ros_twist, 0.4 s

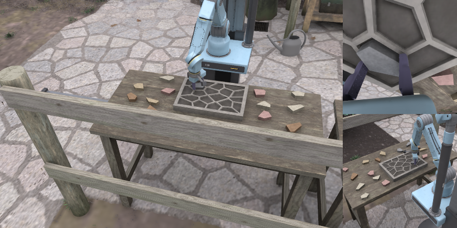R 501 -52 55, 0 0 -100, 88 -48 0, 57. Base. Camera 1859 309 1184, -68 -26 -69, -30 95 -6

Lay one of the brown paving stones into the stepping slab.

twist: {linear: {x: 0.006, y: -0.007, z: 0.055}, angular: {x: 0.00, y: 0.00, z: 0.07}}
gripper: {position: 0.057}
cmd_vel: {linear: {x: 0.000, y: 0.000}, angular: {z: 0.000}}
